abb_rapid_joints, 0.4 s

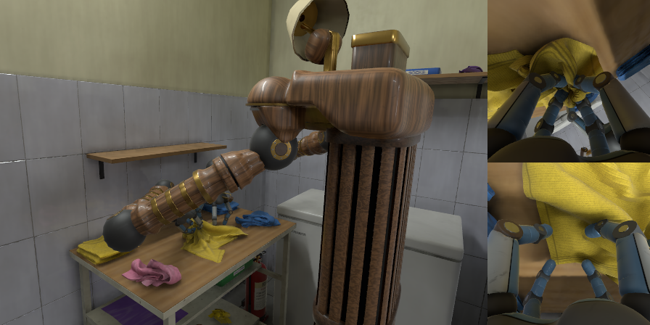R joints 42 74 -100 107 72 -85 25, 623 -131 41, -1 0 -100, 73 68 -1, 82, tips 0 -51 179, 50 0 179, 0 51 178, -51 0 179. L joints 48 60 -96 105 -97 59 52, 627 -9 59, 1 -64 -77, 100 1 0, 12, tips 0 17 179, 16 0 179, 0 -14 180, -17 0 179. Torso joints 328. Base. Camera -290 898 592, 57 -80 -17, -81 -59 3
T_ROB_R: MoveAbsJ [41.5,73.9,-100.4,106.9,71.5,-85.3,24.8], vmax, fine, tool0;
T_ROB_R: g_MoveTo 81.7;
T_ROB_R: Set_thumb [0.0,-50.7,179.1];
T_ROB_R: Set_index [50.3,0.1,178.6];
T_ROB_R: Set_middle [-0.3,50.6,178.5];
T_ROB_R: Set_ring [-50.7,0.1,179.0];
T_ROB_L: MoveAbsJ [48.2,60.1,-95.5,104.9,-97.1,59.4,51.7], vmax, fine, tool0;
T_ROB_L: g_MoveTo 11.5;
T_ROB_L: Set_thumb [0.0,17.4,179.0];
T_ROB_L: Set_index [16.3,0.4,178.5];
T_ROB_L: Set_middle [-0.3,-13.7,179.5];
T_ROB_L: Set_ring [-17.3,0.4,178.9];
Set_torso [328.2];
Set_base [0.0,0.0,0.0];

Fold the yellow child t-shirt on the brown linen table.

T_ROB_R: MoveAbsJ [41.0,73.4,-101.1,105.8,70.7,-84.5,22.6], vmax, fine, tool0;
T_ROB_R: g_MoveTo 81.9;
T_ROB_R: Set_index [50.7,0.1,178.7];
T_ROB_R: Set_middle [-0.3,51.0,178.6];
T_ROB_R: Set_ring [-50.3,0.2,178.5];
T_ROB_L: g_MoveTo 0.0;
T_ROB_L: Set_thumb [0.0,9.5,175.0];
T_ROB_L: Set_index [5.6,-0.1,172.7];
T_ROB_L: Set_middle [-0.2,-0.4,172.4];
T_ROB_L: Set_ring [-6.2,0.2,172.6];
